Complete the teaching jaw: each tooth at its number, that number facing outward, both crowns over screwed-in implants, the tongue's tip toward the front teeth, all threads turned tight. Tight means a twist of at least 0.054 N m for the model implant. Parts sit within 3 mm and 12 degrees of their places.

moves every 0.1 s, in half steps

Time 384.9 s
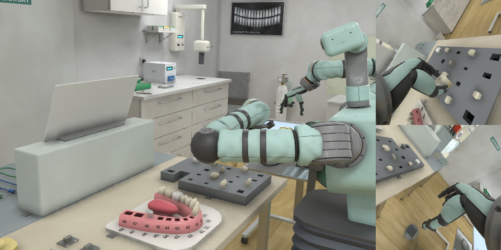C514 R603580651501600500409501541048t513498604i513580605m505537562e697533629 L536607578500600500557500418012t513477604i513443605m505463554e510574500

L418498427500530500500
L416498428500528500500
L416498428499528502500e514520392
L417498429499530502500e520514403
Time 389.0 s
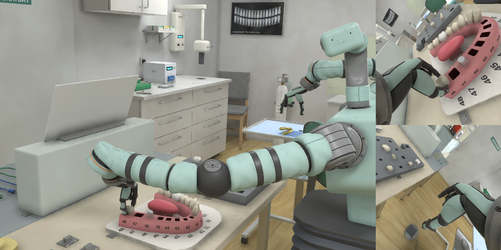C514 R603580651501600500409501541048t513498604i513580605m505537562e697533629 L455627512499600499464499407018t513481604i513439605m505462553e513585469

Lm500501505
L504496501i500499500m500502506
Lm500501506
Lm500500505
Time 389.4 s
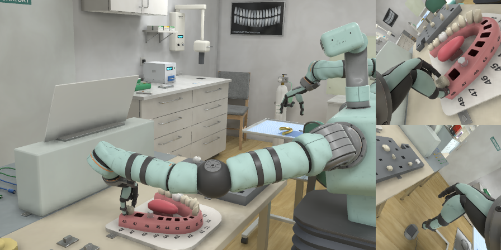C514 R603580651501600500409501541048t513498604i513580605m505537562e697533629 L455627512499600499464499407020t513484604i513438605m505464559e513585469

Li500499500
hold
L503494499t500503500i500497500
L503474499
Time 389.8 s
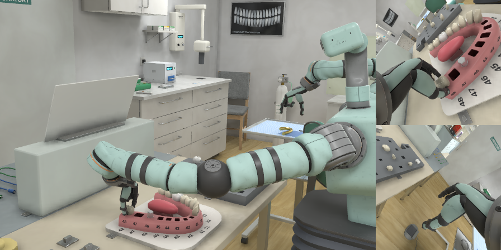C514 R603580651501600500409501541048t513498604i513580605m505537562e697533629 L455626512499600499464499407022t513484604i513437605m505464562e513585469

L505452503500498500500t500503500i500497500
L520440520500486500500
L538440541502476501500
L553456558503468499500
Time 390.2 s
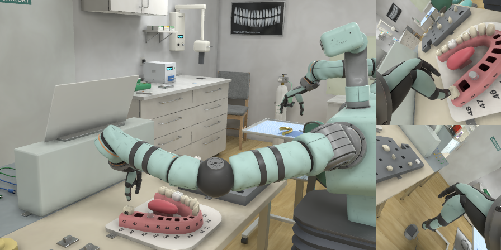C514 R603580651501600500409501541048t513498604i513580605m505537562e697533629 L459615517499600499473499404026t513487604i513434605m505464562e514582462

L561472571501464498500
L565486576501464498500
L566494579503464499500
L566496579503464499500
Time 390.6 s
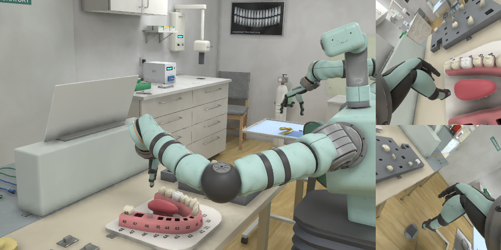C514 R603580651501600500409501541048t513498604i513580605m505537562e697533629 L473612533499600498500498400026t513487604i513434605m505464562e516583457

L566496579503464499500
L567496577503464499500
L567498577503464499500
L566498579503464499500
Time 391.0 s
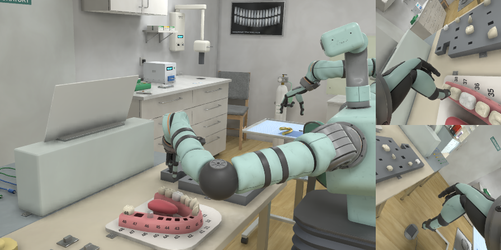C514 R603580651501600500409501541048t513498604i513580605m505537562e697533629 L487612551499600499528499404026t513487604i513434605m505464562e514582460

L566496579503464499500
L565496576503464499500
L565496576502464501500
L565496576500462500500e488502595
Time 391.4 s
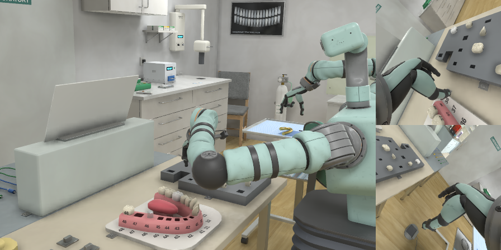C514 R603580651502600500409501541048t513498604i513580605m505537562e697533629 L501612568499600499553500415026t513487604i513434605m505464562e511582475

L565496576501462498500
L565500576503464499500
L564504573502464501500
L558514564502466501500
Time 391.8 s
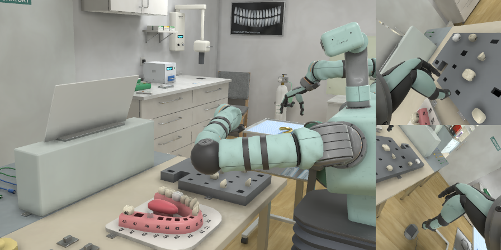C514 R603580651502600500409501541048t513498604i513580605m505537562e697533629 L515613585500600499575500434026t513487604i513434605m505464562e511580499

L547524552502472501500
L530530534500480500500
L516530515501488498500
L508518503503494499500
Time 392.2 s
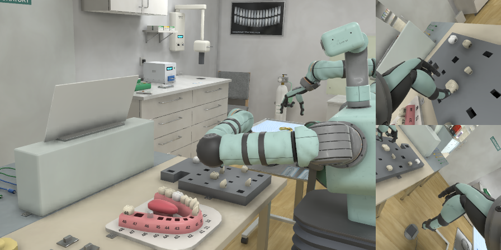C514 R603580651501600500409501541048t513498604i513580605m505537562e697533629 L522619594500600499584500446026t513487604i513434605m505464562e514582512

hold
L499498497500500500500
hold
hold
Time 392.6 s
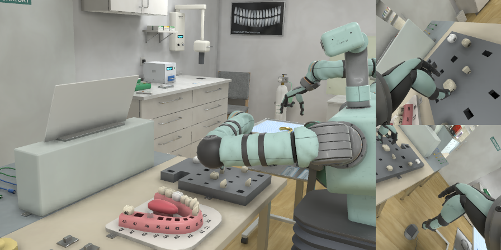C514 R603580651501600500409501541048t513498604i513580605m505537562e697533629 L522620594500600500585500447026t513487604i513434605m505464562e515582512

hold
hold
L501496496
L499496494
hold
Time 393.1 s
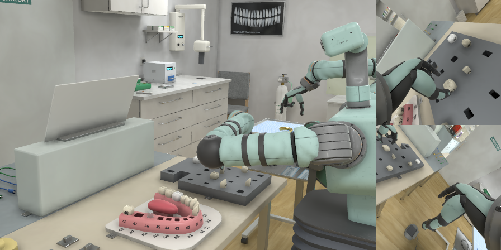C514 R603580651501600500409501541048t513498604i513580605m505537562e697533629 L522620594500600500585500447026t513487604i513434605m505464562e514582512

hold
hold
L499512497
L499526497
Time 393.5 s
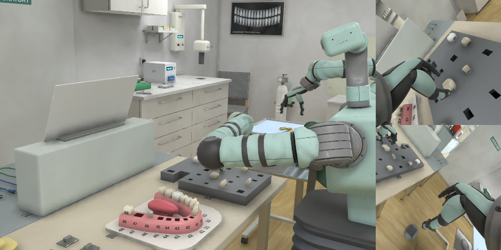C514 R603580651501600500409501541048t513498604i513580605m505537562e697533629 L522623594500600500585500447026t513487604i513434605m505464562e514583511

L501528496
L502526497t500497500i500502500
L501520498t500491500i500508500
L502514497t500497500i500505500
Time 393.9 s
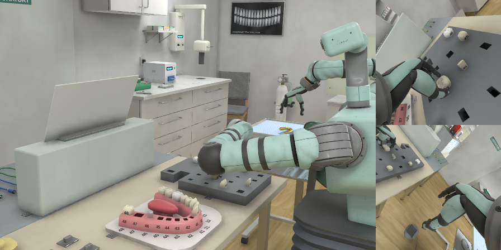C514 R603580651501600500409501541048t513498604i513580605m505537562e697533629 L522628594500600500585500447019t513483604i513438605m505464562e515587511

L502506497t500495500i500505500
L501502498t500500501i500501500
Lt500497500i500504500
Lt500496500
Lt500495500
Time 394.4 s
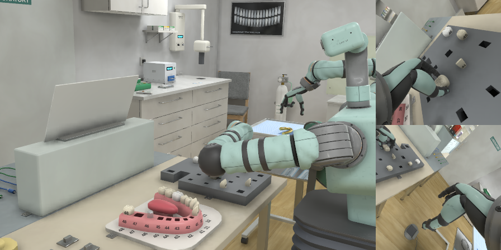C514 R603580651501600500409501541048t513498604i513580605m505537562e697533629 L522629594500600500585500447015t513480605i513441605m505464562e516588511

Lt500494499i500504499
L501492496t501488497i501510497m500500498
L501472496t501482494i502517495m500500497
L501448496t501483495
L493426488500508500500t501483495i502517495m500500497
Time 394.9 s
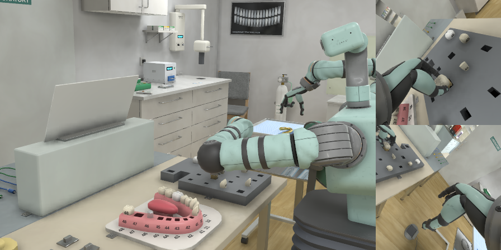C514 R603580651501600500409501541048t513498604i513580605m505537562e697533629 L522624594500600500585500447013t513478604i513442605m505463559e515585511

L483416475500518500500m500500497
L468430450500528500500i503517495
L453450429500534500500
L445468416500536500500m500500497
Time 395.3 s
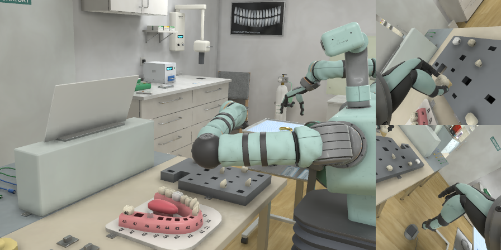C514 R603580651501600500409501541048t513498604i513580605m505537562e697533629 L515609584500600500573500432013t513478604i513442605m505463557e510578497

L443480412500538500500
L442488414498538499500e506516392
L442494414498538499500
L442498414500538500500m500499499
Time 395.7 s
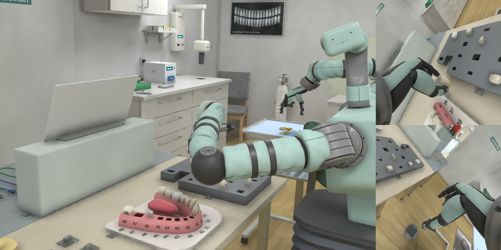C514 R603580651501600500409501541048t513498604i513580605m505537562e697533629 L502607565500600500550500413013t513478604i513442605m505463554e511580473

L443498412500538500500
L441498411500538500500
L440498413500538500500
L442498414500538500500e517502459
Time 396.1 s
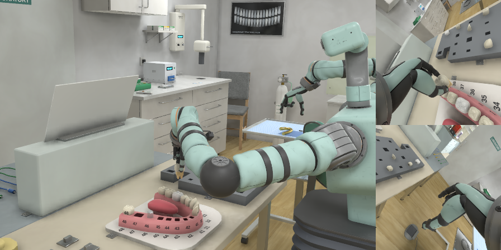C514 R603580651501600500409501541048t513498604i513580605m505537562e697533629 L489607546500600501523501403013t513478604i513442605m505462553e516580456

L443498415497538501500e513506473
L443498415497538501500
L443498415497538501500
L443500415499538502500
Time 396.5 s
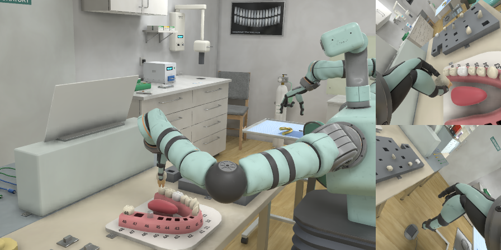C514 R603580651501600500409501541048t513498604i513580605m505537562e697533629 L476607528500600501495501400013t513478604i513442605m505462553e518580451

L445504416499538502500
L450518427497534501500
L460532440497528501500
L476540463497516501500
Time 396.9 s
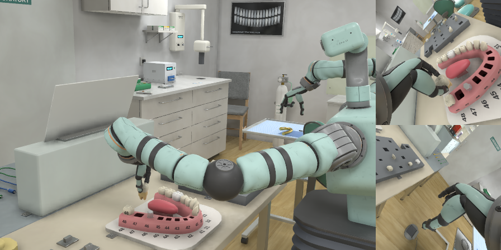C514 R603580651501600500409501541048t513498604i513580605m505537562e697533629 L464611511500600502470502405013t513478604i513442605m505462553e516581455

L491538485
L499524494496502502500
hold
hold
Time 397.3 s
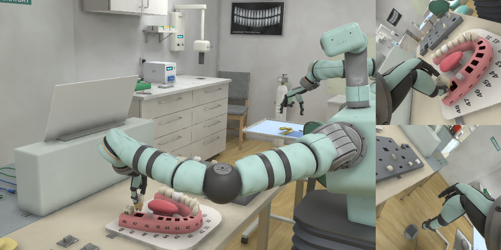C514 R603580651501600500409501541048t513498604i513580605m505537562e697533629 L463617509500600501467501406013t513478604i513442605m505462553e516583456

hold
hold
hold
L504496501
L505496503
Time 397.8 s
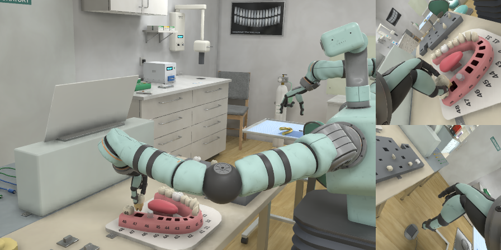C514 R603580651501600500409501541048t513498604i513580605m505537562e697533629 L463617509500600500467500406013t513478604i513442605m505462553e516583456

hold
hold
hold
L501510498
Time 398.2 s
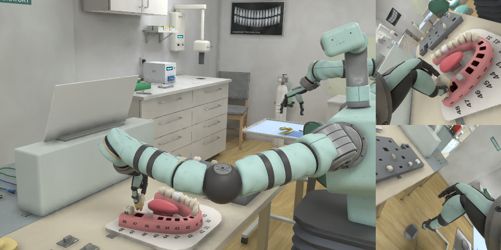C514 R603580651501600500409501541048t513498604i513580605m505537562e697533629 L463617510500600500467500406013t513478604i513442605m505462553e516583456

L502524497
L504530498
L503528499499500502500
L503522499
